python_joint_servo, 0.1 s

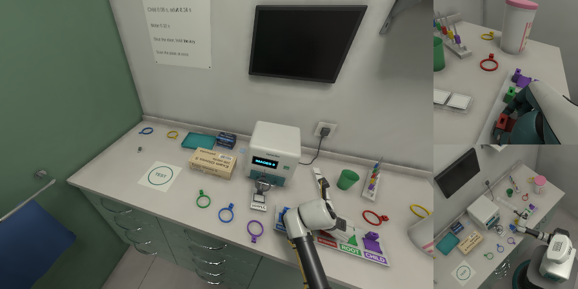R joints -3 14 109 -31 -97 115, 371 -424 48, 42 -16 -90, -36 -93 0, 10, tips 14 29 124, 15 63 125, 7 45 62, -10 43 56, -22 42 51. Torso joints 456. Base. Camera 75 -6 669, 77 -2 -64, -3 -100 0
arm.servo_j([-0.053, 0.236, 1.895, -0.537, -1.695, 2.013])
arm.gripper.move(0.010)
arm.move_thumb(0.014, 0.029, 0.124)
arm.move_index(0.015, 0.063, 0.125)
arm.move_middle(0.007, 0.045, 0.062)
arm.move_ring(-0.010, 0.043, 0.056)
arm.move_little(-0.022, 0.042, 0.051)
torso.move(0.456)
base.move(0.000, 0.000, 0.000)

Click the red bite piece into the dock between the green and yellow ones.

arm.servo_j([-0.047, 0.235, 1.881, -0.526, -1.694, 2.040])
arm.gripper.move(0.000)
arm.move_thumb(0.016, 0.041, 0.121)
arm.move_index(0.017, 0.053, 0.122)
arm.move_ring(-0.010, 0.042, 0.056)
arm.move_little(-0.021, 0.041, 0.051)
